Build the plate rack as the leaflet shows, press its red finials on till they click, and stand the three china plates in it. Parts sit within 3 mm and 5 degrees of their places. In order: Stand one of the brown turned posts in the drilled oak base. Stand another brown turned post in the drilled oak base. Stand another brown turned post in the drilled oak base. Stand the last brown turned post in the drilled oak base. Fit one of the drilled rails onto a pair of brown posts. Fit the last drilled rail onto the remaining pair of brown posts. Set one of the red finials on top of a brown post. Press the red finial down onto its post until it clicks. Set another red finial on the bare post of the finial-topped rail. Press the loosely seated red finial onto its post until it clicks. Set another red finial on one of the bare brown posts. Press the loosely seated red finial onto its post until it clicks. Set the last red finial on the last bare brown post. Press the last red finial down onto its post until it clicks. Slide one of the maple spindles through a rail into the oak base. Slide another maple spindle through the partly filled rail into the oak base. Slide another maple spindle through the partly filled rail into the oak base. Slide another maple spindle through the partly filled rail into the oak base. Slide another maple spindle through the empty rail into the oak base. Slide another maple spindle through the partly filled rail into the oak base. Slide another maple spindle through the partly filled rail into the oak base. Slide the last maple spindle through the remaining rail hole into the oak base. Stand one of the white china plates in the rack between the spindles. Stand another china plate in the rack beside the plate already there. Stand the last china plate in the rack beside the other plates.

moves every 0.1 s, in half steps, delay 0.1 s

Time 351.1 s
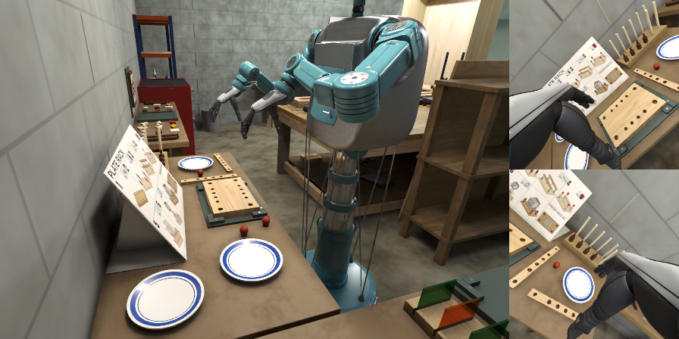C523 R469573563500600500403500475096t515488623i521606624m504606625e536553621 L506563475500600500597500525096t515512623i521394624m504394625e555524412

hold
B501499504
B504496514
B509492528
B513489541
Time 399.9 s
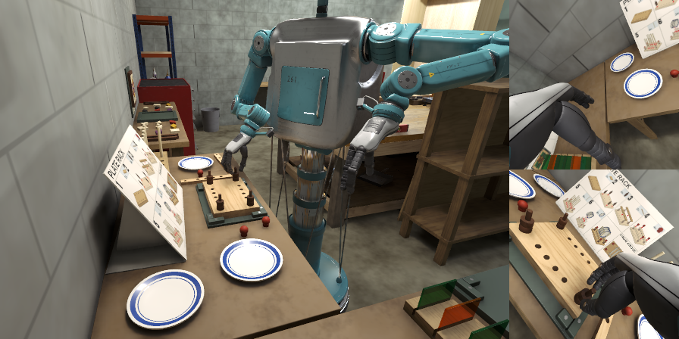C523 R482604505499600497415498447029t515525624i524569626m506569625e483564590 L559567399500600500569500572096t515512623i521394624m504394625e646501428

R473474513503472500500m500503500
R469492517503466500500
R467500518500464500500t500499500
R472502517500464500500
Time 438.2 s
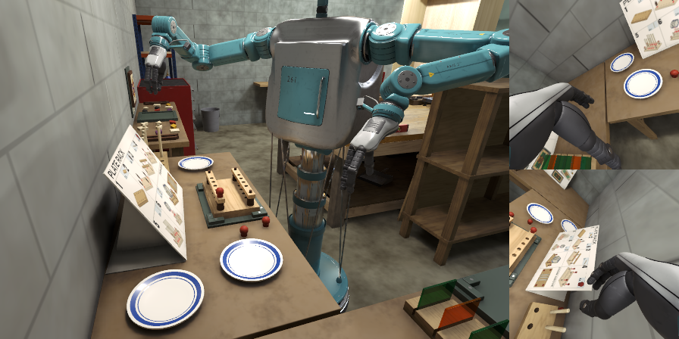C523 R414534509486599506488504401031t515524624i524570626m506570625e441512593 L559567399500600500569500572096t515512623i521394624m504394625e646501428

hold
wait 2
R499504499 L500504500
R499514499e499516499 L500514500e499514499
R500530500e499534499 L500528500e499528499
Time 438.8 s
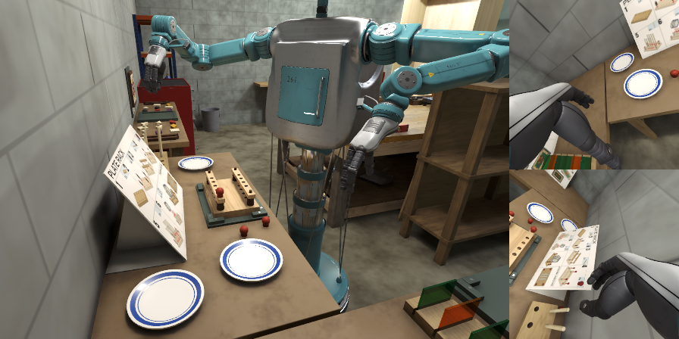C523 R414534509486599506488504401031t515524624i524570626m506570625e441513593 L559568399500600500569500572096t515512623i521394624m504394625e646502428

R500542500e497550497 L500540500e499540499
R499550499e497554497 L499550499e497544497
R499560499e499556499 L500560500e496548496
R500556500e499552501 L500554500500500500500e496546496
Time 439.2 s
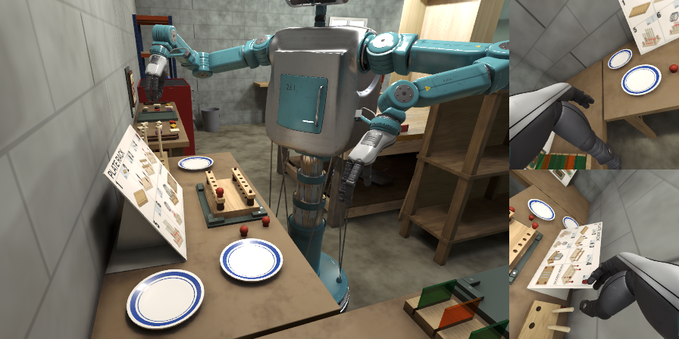C523 R413545509486599506488504401031t515524624i524570626m506570625e441525592 L559578399500600500569500572096t515512623i521394624m504394625e646511428

R500546500e497548500 L500546500e497540497
R500540500e496544499 L499540499e497536497
R500540500e496542499 L500540500e497534497
R500542500e497544500 L500542500e497534497
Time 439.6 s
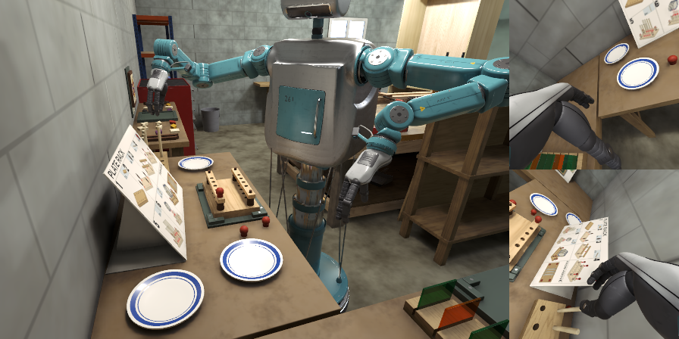C523 R413555508486599506488504401031t515524624i524570626m506570625e440535592 L559588399500600500569500572096t515512623i521394624m504394625e645520427

R499540501e496542499 L500540500e497532497
R499538501e494540500 L500538500e497530497
R500540500e494542500 L500540500e497530497
R503538500e494542500 L500538500e497528497
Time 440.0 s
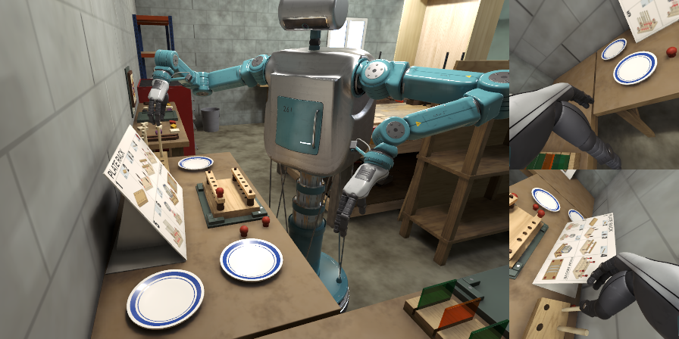C523 R413564509486599506488504401031t515524624i524570626m506570625e439544593 L559597399500600500569500572096t515512623i521394624m504394625e645526426

R501528501e493540499 L500526500e499520499
Re496524499 L501514501
L501504501
hold
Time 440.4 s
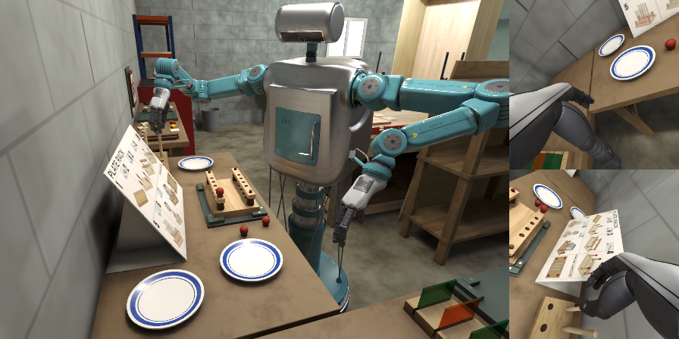C523 R413568509486599506488504401031t515524624i524570626m506570625e438549592 L559601399500600500569500572096t515512623i521394624m504394625e645529426

hold
R500504500
hold
R487500504500498500500
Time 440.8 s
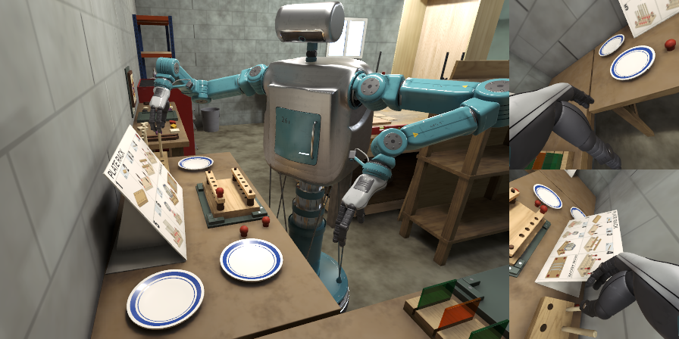C523 R414568509486599506488504401031t515524624i524570626m506570625e438549592 L559601399500600500569500572096t515512623i521394624m504394625e645529426

R465498507500494503500
R439500510501492504500
R421504511503488506500
R415514508504484507500
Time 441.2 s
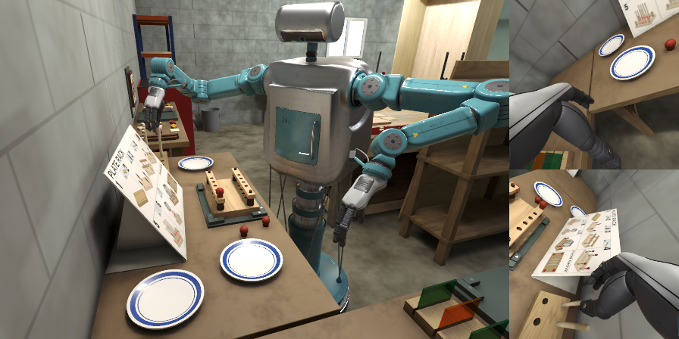C523 R404568511484599506493505400031t515524624i524570626m506570625e437550590 L559601399500600500569500572096t515512623i521394624m504394625e645529426

R418526503508484509500
R429538494508484509500
R445550487510484507500
R462562482510486507500
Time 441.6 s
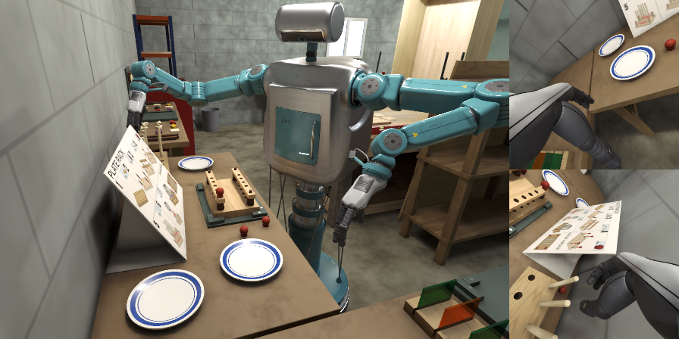C523 R387575511478597509505510401031t515524624i524570626m506570625e435552580 L559601399500600500569500572096t515512623i521394624m504394625e645529426

R476570476510488504500
R489572475510492501500
R499570473508496500500
R504568473508500497500
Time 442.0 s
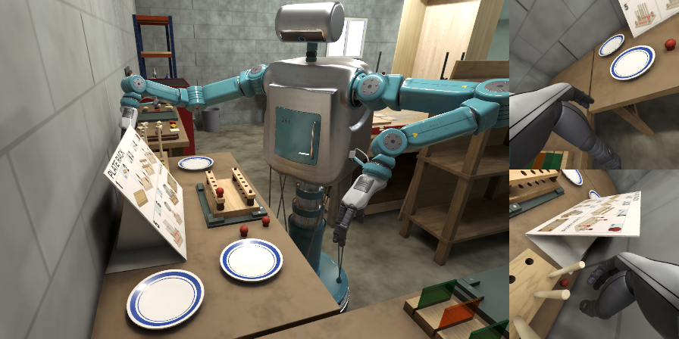C523 R383589506476596514512517402031t515524624i524570626m506570625e435556572 L559601399500600500569500572096t515512623i521394624m504394625e645529426

R507568473508502494500
R509562475507504493500
R507554476506506492500
R503544480506508492500
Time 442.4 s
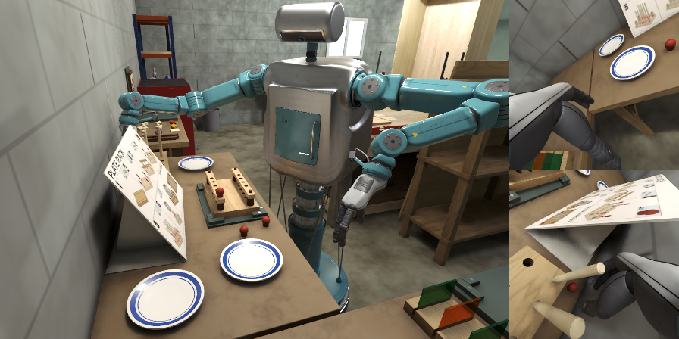C523 R384603501481596520511522403031t515524624i524570626m506570625e436560564 L559602399500600500569500572096t515512623i521394624m504394625e645529426

R500536483504506493500
R499524487503504494500
R500510494
hold
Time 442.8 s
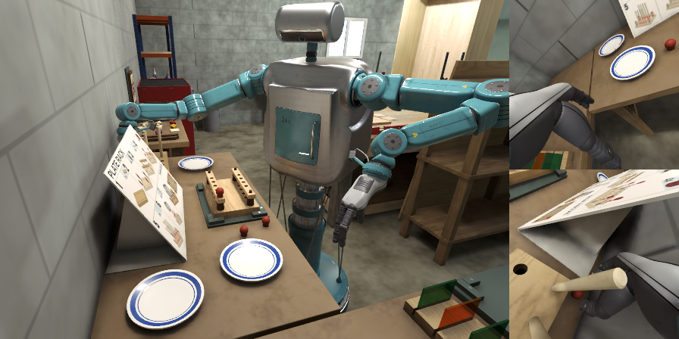C523 R385610497487596523509525403031t515524624i524570626m506570625e436561558 L559602399500600500569500572096t515512623i521394624m504394625e645529426

hold
R500504500
R499518501
R499532501
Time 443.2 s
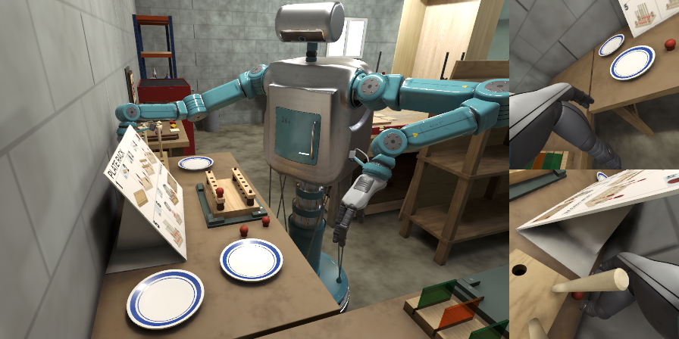C523 R385611498487596523509525403031t515524624i524570626m506570625e437561558 L559602399500600500569500572096t515512623i521394624m504394625e645529426

R499540501
R499542501
R500534500
R500522500
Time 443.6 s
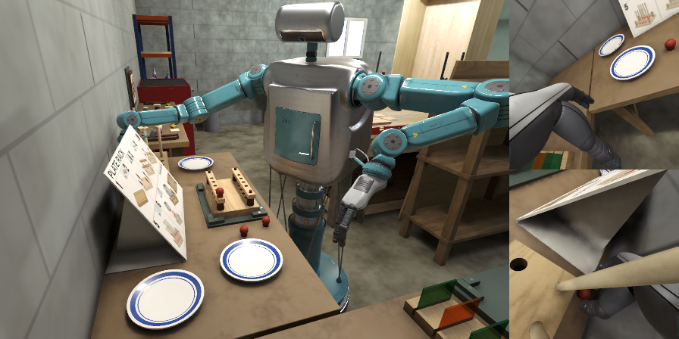C523 R384619498487596523509525403031t515524624i524570626m506570625e438564557 L559602399500600500569500572096t515512623i521394624m504394625e645529426

R500510500
R500504500
hold
Rt500502500i500496500m500497500
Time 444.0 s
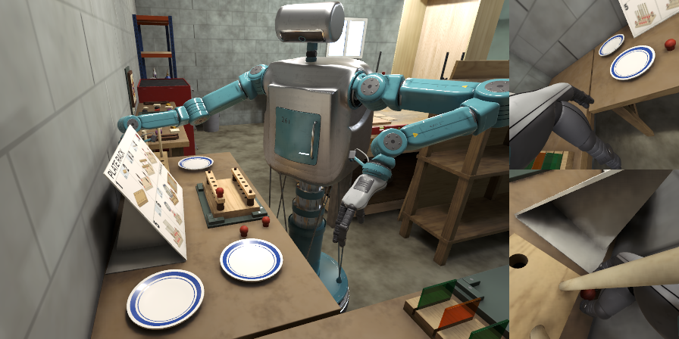C523 R384621498487596523509525403031t515524624i524570626m506570625e438564556 L559602399500600500569500572096t515512623i521394624m504394625e645529426

Rt500504500i500494500m500495500
Ri500493499m500495500
Rt500504500i500493499m500495500
Rt500504500i500494500m500495500
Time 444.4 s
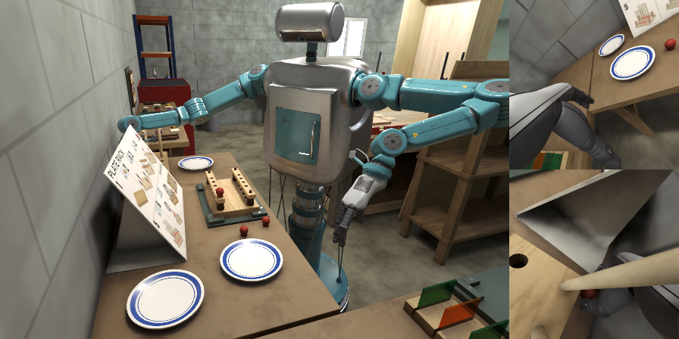C523 R384621498487596523509525403022t515527624i524563625m506565625e438564556 L559602399500600500569500572096t515512623i521394624m504394625e645529426

Rt500499500i500501500m500497500
Rt501504499i500499499m500498499
Rt501510498i499497499m500497498
R500496500
